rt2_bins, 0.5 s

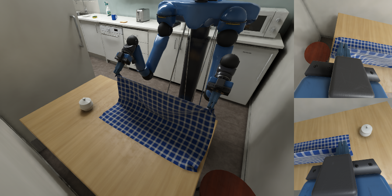R 579 -280 999, 80 1 -60, 1 -100 -1, 2. L 580 282 998, 80 -1 -60, -1 -100 0, 2. Camera 1093 292 1402, -64 -43 -64, -55 83 -1

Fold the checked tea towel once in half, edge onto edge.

0 105 128 105 127 133 129 255 105 128 105 128 133 128 255
